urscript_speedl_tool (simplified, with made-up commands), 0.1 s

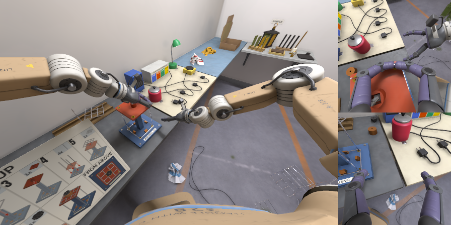R 27 476 445, -45 61 65, 82 0 57, 126, tips 0 -72 146, 0 71 147. L -95 352 412, 53 71 46, 64 2 -77, 0, tips 0 8 129, 0 -7 130. Base. Camera 557, 0 72 69, 100 0 0

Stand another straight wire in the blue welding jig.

right: speedl(in_tool([0.000, 0.000, 0.000, 0.00, 0.00, 0.00]), a=5)
right: rq_move(0)
right: set_thumb([0.000, 0.000, 0.000])
right: set_index([0.000, 0.000, 0.000])
left: speedl(in_tool([-0.018, 0.004, 0.015, 0.00, 0.00, 0.00]), a=5)
left: rq_move(255)
left: set_thumb([0.000, 0.000, 0.000])
left: set_index([0.000, 0.000, 0.000])
set_base([0.000, 0.000, 0.00])
